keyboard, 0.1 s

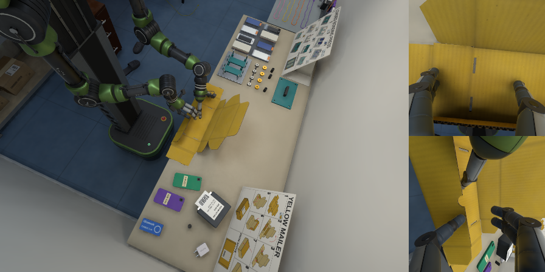R 1 951 475, 68 68 -29, 62 -74 -27, 45, tips 0 -29 145, 12 33 146, -12 33 147. L 83 1020 581, 27 96 -9, -39 3 -92, 126, tips 0 76 145, 12 -74 147, -12 -75 146. Base. Camera 1887, 7 93 36, 100 -8 0

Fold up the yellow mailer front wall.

R> a9 r1 w4 l1 z2 L> x8
